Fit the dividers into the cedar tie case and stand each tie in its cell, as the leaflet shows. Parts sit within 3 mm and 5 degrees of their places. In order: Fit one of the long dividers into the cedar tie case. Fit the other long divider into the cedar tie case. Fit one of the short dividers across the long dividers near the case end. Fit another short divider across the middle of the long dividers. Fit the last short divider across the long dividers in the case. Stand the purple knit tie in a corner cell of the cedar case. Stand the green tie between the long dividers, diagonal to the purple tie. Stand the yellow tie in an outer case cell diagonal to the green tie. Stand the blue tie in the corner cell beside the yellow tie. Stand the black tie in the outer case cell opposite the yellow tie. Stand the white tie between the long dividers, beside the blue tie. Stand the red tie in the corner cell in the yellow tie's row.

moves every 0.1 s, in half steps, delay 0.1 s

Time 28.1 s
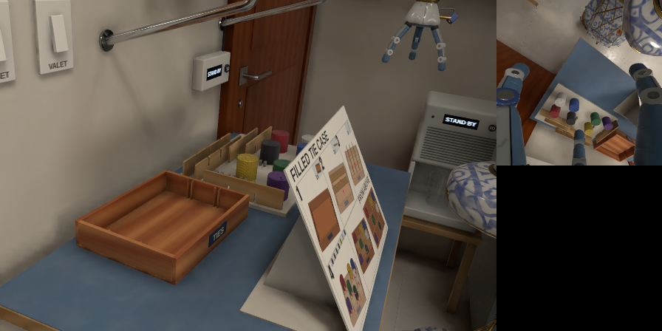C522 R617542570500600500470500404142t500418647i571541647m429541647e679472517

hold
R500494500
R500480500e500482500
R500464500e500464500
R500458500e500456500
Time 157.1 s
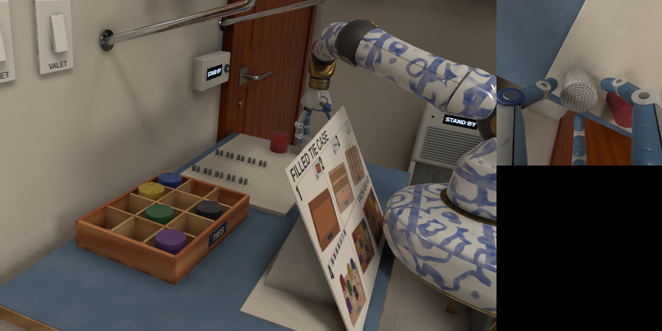C522 R558607581501600500406501534069t500458647i536521647m463521646e562527501

Rt500503500i497498500m502499500
Rt500506500i496497500m507496500
Ri496497500m509495500
Rt500506500i495497500m504498500
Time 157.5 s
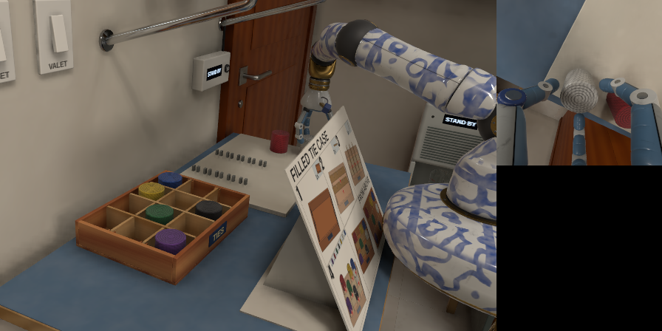C522 R558608581501600501406500534062t500461647i534520647m467519647e562528501

Rt500505500i495497500m504498500
Rt500504499i496498499m504498499
Rt500516495i481489493m520488493
Rt500526489i469482484m532481484
Rm531482484
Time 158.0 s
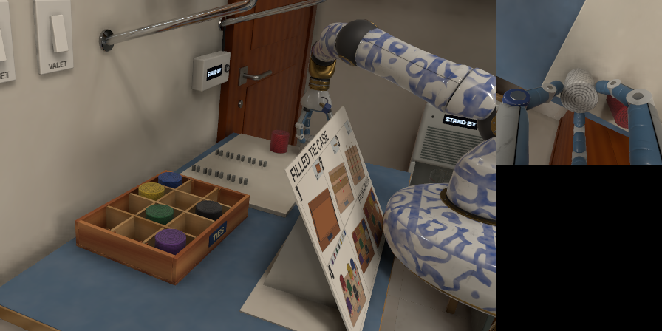C522 R558608581501600501406500534051t500467647i529517646m472516646e562528501

Rt500522491i474485487m526484487
Rt500518493i477487489m523486489
Rt500516494i479488491m521487491
Rt500516495i480489492m519487492
R500496498t500515495i481489492m519488492
R497482490
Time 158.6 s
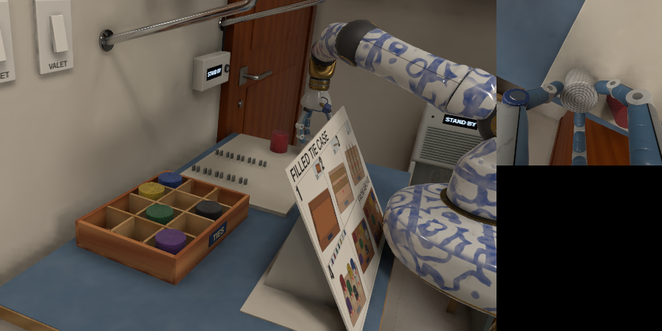C522 R558608581501600501406500534050t500467646i529516646m472516646e562528501

R491466477
R476464449500498500500e468466448
R464470422500496498500e454464424
R456476407502496498500e455458412
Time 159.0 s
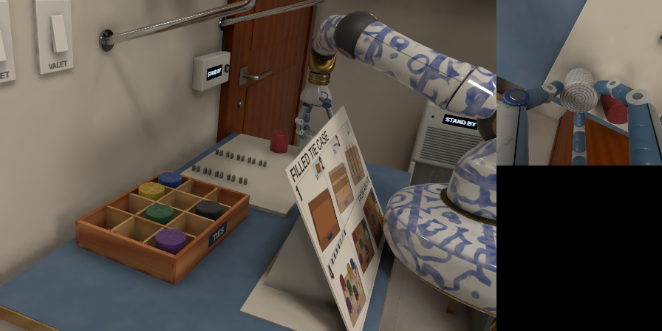C522 R556602575500600501406500533050t500467646i529516646m472516646e558522495

R455482400e460458405
R453484400500502500500e468464406
R449484400500506502500e474470407
R447486401500510502500e480472406
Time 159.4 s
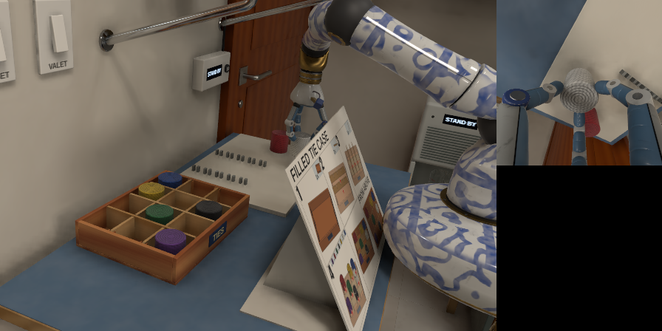C522 R546598555500600503405499532050t500467646i529516646m472516646e549513475

R445488403501512504500e487476411
R441492406501512506500e491482412
R438494408501512506500e496486416
R436496410499512506500e501488423
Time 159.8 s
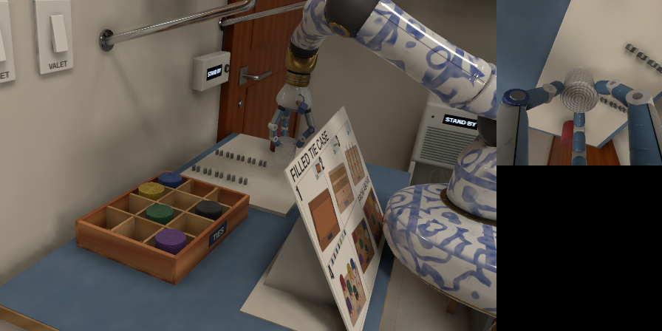C522 R533595534496600505408495540050t500467646i529516646m472516646e546508454

R434498413499512510500e503490425
R431500415502512512500e505494426
R429500418502510512500e510494432
R425498418500504514500e511496438
